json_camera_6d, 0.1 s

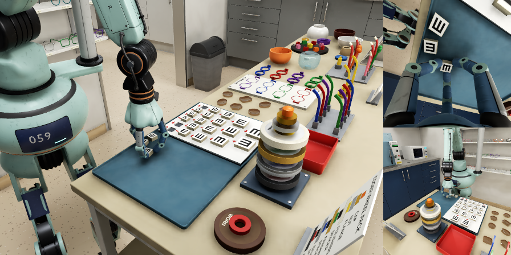R -117 58 791, 1 85 52, 75 34 -57, 23, tips 0 -19 147, 17 10 146, -16 9 146. Base. Camera 485, -2 -85 -52
{"arm": {"position": [-0.117, 0.058, 0.791], "rotation": [0.659, -0.402, 0.636, 0.752, 0.336, -0.567], "gripper": 0.023, "thumb": [0.000, -0.019, 0.147], "index": [0.017, 0.010, 0.146], "middle": [-0.016, 0.009, 0.146]}, "base": [0.000, 0.000, 0.000]}

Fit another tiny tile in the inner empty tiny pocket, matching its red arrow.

{"arm": {"position": [-0.117, 0.058, 0.791], "rotation": [0.659, -0.402, 0.636, 0.752, 0.336, -0.567], "gripper": 0.007, "thumb": [0.000, -0.011, 0.143], "index": [0.006, 0.003, 0.141], "middle": [-0.006, 0.004, 0.141]}, "base": [0.000, 0.000, 0.000]}
